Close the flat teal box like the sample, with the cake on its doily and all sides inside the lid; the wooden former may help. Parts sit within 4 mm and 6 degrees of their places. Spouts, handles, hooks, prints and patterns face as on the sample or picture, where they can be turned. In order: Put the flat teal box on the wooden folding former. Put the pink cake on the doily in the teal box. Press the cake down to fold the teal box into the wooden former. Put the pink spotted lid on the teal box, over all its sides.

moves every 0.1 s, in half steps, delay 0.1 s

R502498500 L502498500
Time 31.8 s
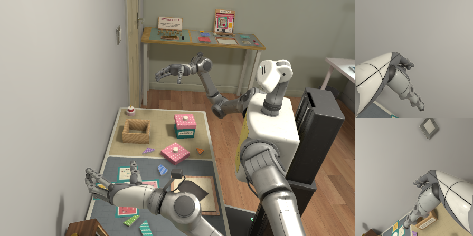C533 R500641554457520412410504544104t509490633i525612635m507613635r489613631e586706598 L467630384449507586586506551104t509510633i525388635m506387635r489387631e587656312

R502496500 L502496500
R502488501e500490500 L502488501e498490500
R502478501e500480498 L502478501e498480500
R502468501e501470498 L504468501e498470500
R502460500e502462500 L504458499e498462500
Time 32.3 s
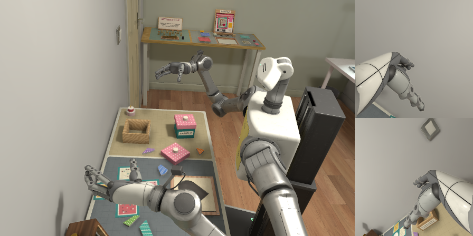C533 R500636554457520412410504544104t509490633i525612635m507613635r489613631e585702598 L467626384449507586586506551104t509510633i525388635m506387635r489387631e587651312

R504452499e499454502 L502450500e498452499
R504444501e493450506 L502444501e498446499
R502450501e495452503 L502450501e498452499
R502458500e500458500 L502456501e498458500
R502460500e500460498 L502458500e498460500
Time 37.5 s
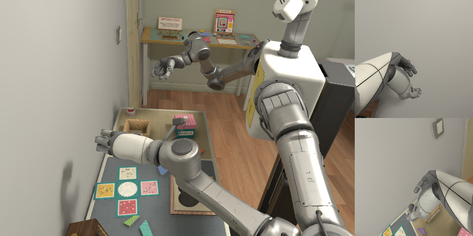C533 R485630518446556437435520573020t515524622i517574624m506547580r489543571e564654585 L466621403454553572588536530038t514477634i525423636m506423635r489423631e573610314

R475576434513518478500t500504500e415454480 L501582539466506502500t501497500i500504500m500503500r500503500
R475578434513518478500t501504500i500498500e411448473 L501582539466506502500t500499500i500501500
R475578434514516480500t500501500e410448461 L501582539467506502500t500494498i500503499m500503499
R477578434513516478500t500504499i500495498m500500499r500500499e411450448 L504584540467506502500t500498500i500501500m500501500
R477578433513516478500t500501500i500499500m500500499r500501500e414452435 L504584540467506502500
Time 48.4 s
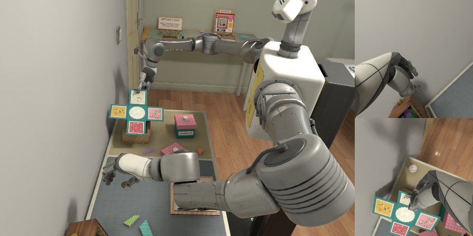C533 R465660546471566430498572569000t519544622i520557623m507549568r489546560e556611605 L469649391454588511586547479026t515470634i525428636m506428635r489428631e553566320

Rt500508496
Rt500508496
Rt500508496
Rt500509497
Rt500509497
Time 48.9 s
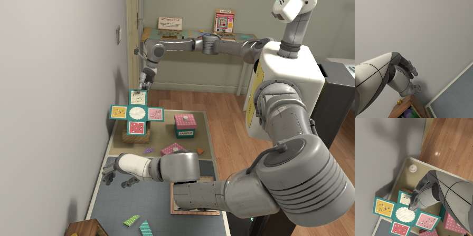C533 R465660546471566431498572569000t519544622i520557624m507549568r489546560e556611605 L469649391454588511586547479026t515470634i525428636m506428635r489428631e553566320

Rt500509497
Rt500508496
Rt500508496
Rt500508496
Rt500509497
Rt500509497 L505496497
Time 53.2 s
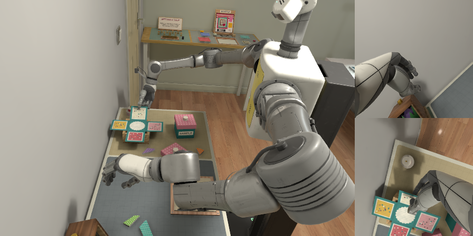C533 R465686550470550419508586550003t517537622i519565624m507547580r489543571e562629601 L469649390454588511586547479026t515470634i525428636m506428635r489428631e553565320

R500488510507492502500t499492500i499507500
R500480518514486505500t499492500i499508500
R500472525520482505500
R500464525524480506500
R499458519526478506500
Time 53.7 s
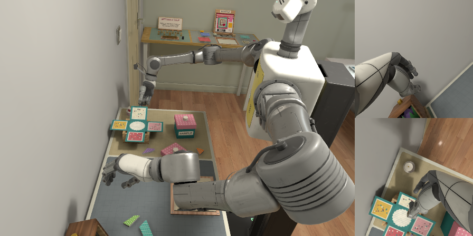C533 R465681555478560423497578562016t516528622i518574624m507547580r489543571e560622603 L469649390454588511586547479026t515470634i525428636m506428635r489428631e553565320

R499466513522482505500
R501484506
R502496501502498501500
hold
hold
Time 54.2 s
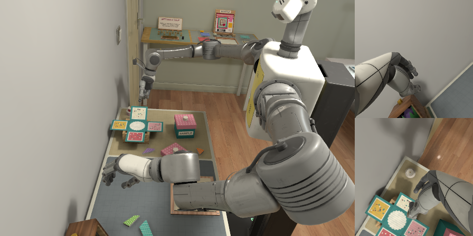C533 R465677557483567428490572569016t516528622i518574624m507547580r489543571e558618604 L469649390454588511586547479026t515470634i525428636m506428635r489428631e553565320

Rt500499501i500501502m500500501
Rt498493507i500510508m499501512r500499505
Rt496480512i502524512m498512535r499502528
Rt494469510i505531509m499544550r498524552
Rt495472504i506522503m500557540r497562551
Ri505511499m501545517r500560529
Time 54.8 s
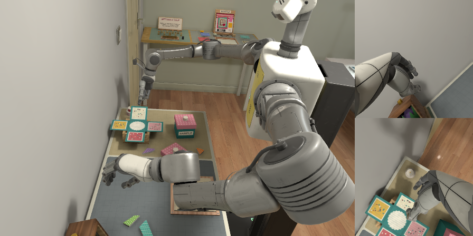C533 R465677557483567428490572569071t511502635i521605637m505574628r488555616e558618604 L469649390454588511586547479026t515470634i525428636m506428635r489428631e553565320

Rt499492498i503505498m501524501r502543506
Rm501512499r502518498
hold
R503494497502496501500t501505500i500500499m500493500r500496499
R502488491509492502500t501509501i500497499m500488500r500491500
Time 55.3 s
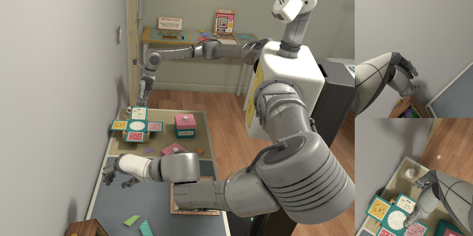C533 R465677557483567428490572569103t509490633i524608636m507612635r489612631e558618604 L469649390454588511586547479026t515470634i525428636m506428635r489428631e553565320

R502480483515488502500t502511501i501495499m500488500r500489500
R500472475520482505500t502510500i501494498m500491500r500489500e477484491
R501472471524478506500t502510500i500493499m500491500r500489500
R502476465527476508500t502510500i500492500m500490500r500489500
R501480463529476507500t502510500i500490500m500489500r500490500
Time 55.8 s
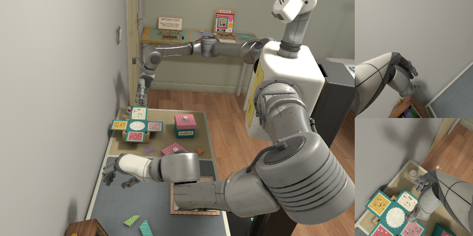C533 R465672551490578439475558578073t511507634i525598635m506593635r489594631e553613603 L469649390454588511586547479026t515470634i525428636m506428635r489428631e553565320

R501484463528478505500t502511500i500489500m500489500r500490500
R503488460526478506500t502510500i500489500m500495500r500495500
R503492456527476508500t500503500i500495500m500496500r500495500
R503494456527476508500t500502500i500495500r500496500
R502496456526476506500t500499500i500499500m500499500
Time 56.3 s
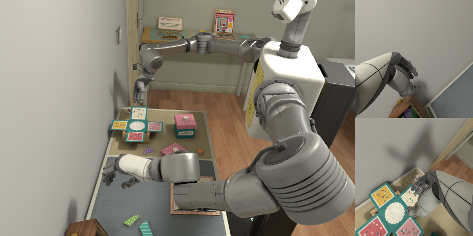C533 R465670541495591459454534582047t513519634i525584635m506581635r489583631e544607597 L469649390454588511586547479026t515470634i525428636m506428635r489428631e553565320

R503498456526476506500t500504500i500497500m500499500
R503500456527476508500t500500501i500499500
R503506456529476507500t500501500
R504512452529476507500t500506499i500496500m500498500
R503530454522480507500t500501500i500498500m500499500
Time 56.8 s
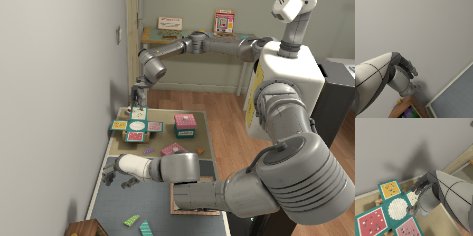C533 R465671529496599484434510575043t514521634i525581635m506580635r489580631e533605588 L469649390454588511586547479026t515470634i525428636m506428635r489428631e553565320

R504554460516486504500m500501500
R503562472509492502500m500501500
R502552485
R504534493
R506514499500500500500
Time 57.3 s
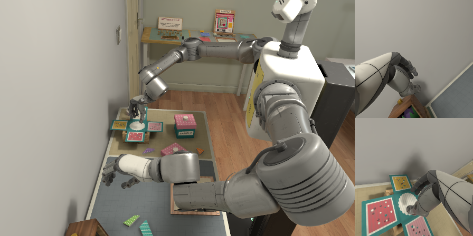C533 R465684521495600494428501569042t514522634i525579635m506580635r489580631e529612580 L469649390454588512586547479026t515470634i525428636m506428635r489428631e553565320

R502500501
hold
hold
hold
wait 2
R503516503500500502500
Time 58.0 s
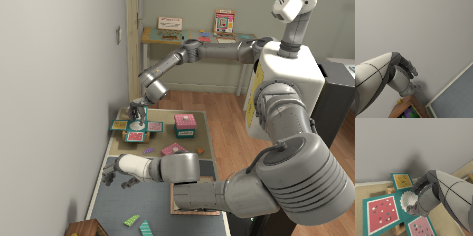C533 R465685521495600494428500569042t514522634i525579635m506580635r489580631e529612580 L469649390454588512586547479026t515470634i525428636m506428635r489428631e553565320

R502532508
R501534506e507528496
R502528501
R503526497
R505524495
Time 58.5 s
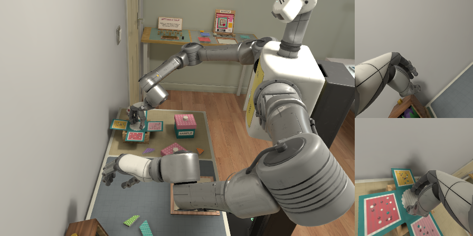C533 R465692522494600494428500569041t514522634i525579635m506580635r489580631e530617579 L469648390454588511586547479026t515470634i525428636m506428635r489428631e553565320

R505520497
Rm500500501
R502508501t500499500
hold
hold
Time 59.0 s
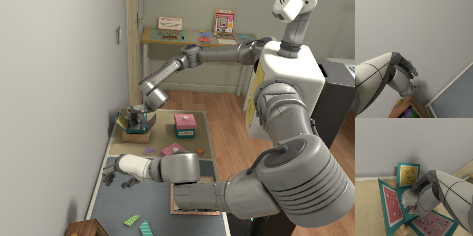C533 R465695521494600494428499569041t514522634i525579635m506579635r489580631e530618578 L469649390454588512586547479026t515470634i525428636m506428635r489428631e553565320

hold
R504482501t499495499i500504500m501505501r500504500
R504458501t499493499i500505500m501507501r500505500
R502430501t499496500m500507501
R501414506m500502500
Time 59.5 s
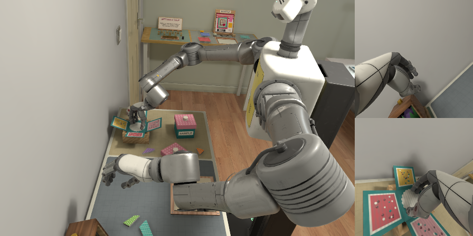C533 R465687521494600494428500569052t513516634i525584635m507586636r489585631e530614580 L469649390454588512586547479026t515470634i525428636m506428635r489428631e553565320

R495418530502496501500m500499499
R485434557506490500500m500498499
R477460582508484500500
R475482597509482502500
R476494601509482502500
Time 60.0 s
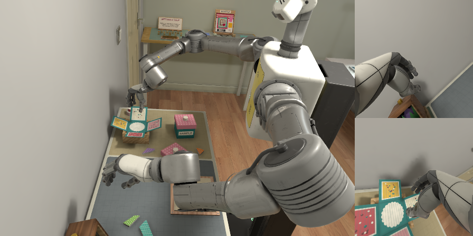C533 R460672538493600499421495561052t513517634i525584635m507585635r489585631e536601591 L469649390454588512586547479026t515470634i525428636m506428635r489428631e553565320

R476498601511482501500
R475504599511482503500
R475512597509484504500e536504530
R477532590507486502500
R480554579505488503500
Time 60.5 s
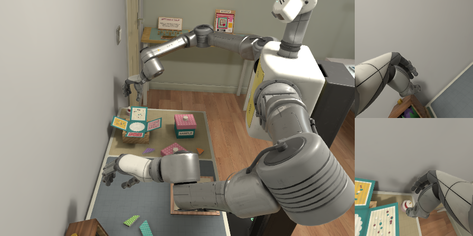C533 R453676564492599507412489547052t513517634i525584635m507585635r489585631e546599600 L469649390454588512586547479026t515470634i525428636m506428635r489428631e553565320

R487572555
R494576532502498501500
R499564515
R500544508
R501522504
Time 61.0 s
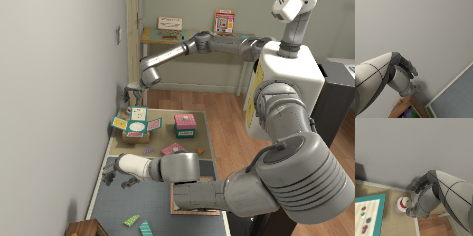C533 R450693574491599508411488543052t513517634i525584635m507585635r489585631e546608599 L469649390454588512586547479026t515470634i525428636m506428635r489428631e553565320

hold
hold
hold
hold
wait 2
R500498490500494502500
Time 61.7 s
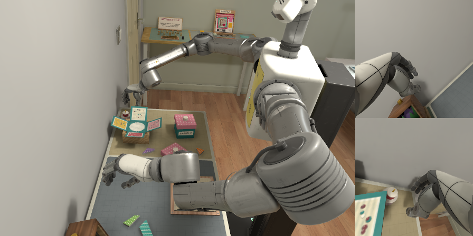C533 R450694574491599508411488544052t513517634i525584635m507585635r489585631e546608599 L469649390454588512586547479026t515470634i525428636m506428635r489428631e553565320

R495498481501488504500
R491496471501482506500
R487496464502478508500
R486496460502476508500
R488496462502476508500
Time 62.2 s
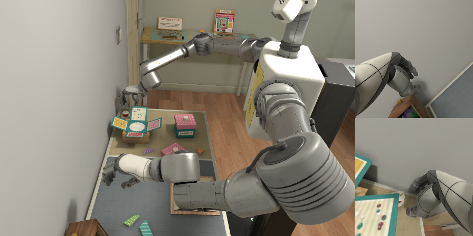C533 R447693565484598508405483528052t513517634i525584635m507585635r489585631e545609598 L469649390454588511586547479026t515470634i525428636m506428635r489428631e553565320

R490498469501480506500
R495500479499486504500
R497500488
hold
R502498501500500500500
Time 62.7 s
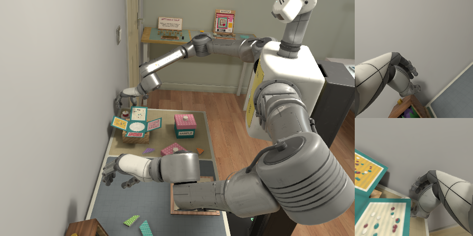C533 R444693560480598506404479517052t513517634i525584635m507585635r489585631e544610597 L469649390454588512586547479026t515470634i525428636m506428635r489428631e553565320

hold
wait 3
R502512501t501504500i500497500m500497500r500497500
R502526501t501505500i500495500m500495500r500495500
R502530501t501505500
R502522501502500501500t501504500i500496500m500496500r500495500
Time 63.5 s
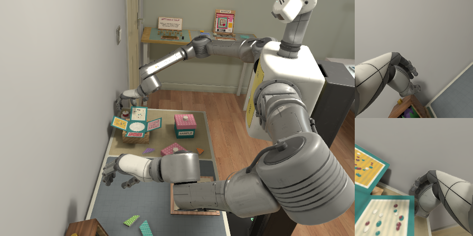C533 R444698560480598507404480517043t514521634i525580635m507580635r489581631e544612596 L469649390454588511586547479026t515470634i525428636m506428635r489428631e553565320

R502512501t501504500i500496500m500496500r500495500
R502502501t501504500i500496500m500496500r500495500
Rt501504500i500496500m500496500r500495500
Rt501504500i500496500m500496500r500495500
Rt501504500i500496500m500496500r500495500
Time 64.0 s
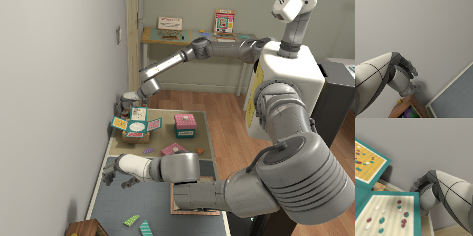C533 R445699560480598507404479517032t515527634i525574635m507574635r489573631e544614595 L469649390454588512586547479026t515470634i525428636m506428635r489428631e553565320

Rt500499500i500501500m500496500r500495500
Ri500501500m500495500r500495500
Rt500503500i500498500m500501500r500498500
Rt501509498i500495499m500501499
Rt501509498m500500499
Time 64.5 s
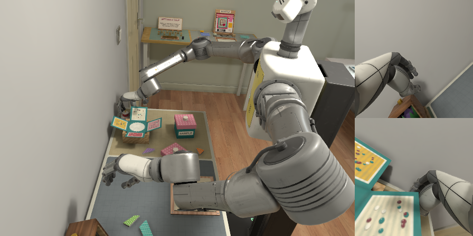C533 R444699560480598508404479517030t515527634i525573635m507573635r489567631e544613595 L469649390454588512586547479026t515470634i525428636m506428635r489428631e553565320

Rt500506499
Rt500506499i499496499
Rt500507499m500498500
Rt500507498
R502490501t500507498i499495499
